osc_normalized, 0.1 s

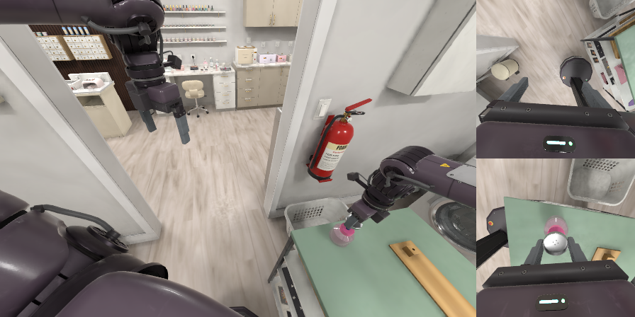R 557 -191 1000, 0 0 -100, 79 -61 0, 48. L 357 368 1311, 0 0 -100, 0 -100 0, 110. Base. Camera 130 41 1533, 66 35 -66, 47 -88 0

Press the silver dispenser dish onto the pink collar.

[0.003, 0.001, -0.002, 0.000, 0.000, 0.000, 0.30, 0.001, -0.002, 0.000, 0.000, 0.000, 0.000, -1.00, 0.000, 0.000, 0.000]
